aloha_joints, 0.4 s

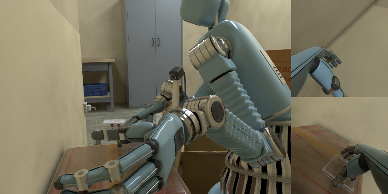R joints 66 14 -60 121 19 -76 44, 408 245 490, -24 13 -96, 57 82 -3, 94, tips 14 70 129, 27 182 113, 7 179 123, -13 175 117, -35 168 90. L joints -1 4 92 125 23 -43 106, 160 718 667, 85 52 -9, 53 -84 11, 108, tips 16 -23 126, 25 -155 127, 7 -155 127, -11 -156 122, -28 -156 103. Torso joints 11. Camera -71 910 795, 56 -81 -17, -82 -57 -3
[-0.010, 0.069, 1.612, 2.185, 0.408, -0.744, 1.844, 1.00, 0.016, -0.023, 0.126, 0.025, -0.155, 0.127, 0.007, -0.155, 0.127, -0.011, -0.156, 0.122, -0.028, -0.156, 0.103, 1.144, 0.238, -1.048, 2.116, 0.326, -1.321, 0.765, 0.87, 0.014, 0.070, 0.129, 0.027, 0.182, 0.113, 0.007, 0.179, 0.123, -0.013, 0.175, 0.117, -0.035, 0.168, 0.090, 0.011]

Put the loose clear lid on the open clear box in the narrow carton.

[-0.010, 0.069, 1.612, 2.186, 0.407, -0.744, 1.844, 1.00, 0.016, -0.023, 0.126, 0.025, -0.155, 0.127, 0.007, -0.155, 0.127, -0.011, -0.156, 0.122, -0.028, -0.156, 0.103, 1.138, 0.254, -1.031, 2.138, 0.312, -1.345, 0.778, 0.74, 0.014, 0.074, 0.128, 0.027, 0.182, 0.113, 0.007, 0.176, 0.125, -0.013, 0.171, 0.119, -0.035, 0.168, 0.090, 0.011]
